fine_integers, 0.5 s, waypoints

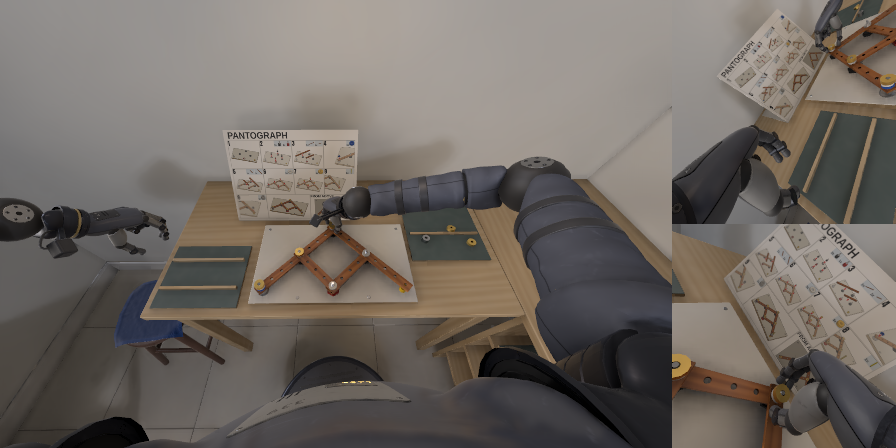R 551 -66 68, -1 -1 -100, 94 33 -1, 30, tips 15 24 125, 24 70 126, 6 69 125, -10 40 66, -22 39 59. L 501 412 152, 0 0 -100, -74 68 0, 41, tips 15 -19 124, 24 -75 125, 6 -75 125, -10 -40 65, -21 -39 59. Base. Head -9 53. Camera 123 -11 640, 60 -9 -80, -15 -99 0
55101,-6625,6818,18141,25642,-190,3001,1501,2431,12457,2365,6973,12587,585,6891,12495,-992,4007,6564,-2157,3899,5928,50146,41248,15213,12652,-28743,66,4108,1491,-1894,12386,2380,-7514,12528,640,-7490,12519,-954,-4031,6547,-2105,-3882,5942,0,0,0,-1485,9206

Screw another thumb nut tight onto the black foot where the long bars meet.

55374,-6704,6882,9663,29924,-64,2978,1512,2438,12460,2361,6967,12589,584,6885,12490,-996,4009,6570,-2142,3905,5933,50156,41270,15152,12652,-28741,60,4068,1503,-1871,12388,2377,-7544,12525,638,-7497,12515,-957,-4033,6518,-2141,-3948,5869,-3,-1,6,-1482,9206
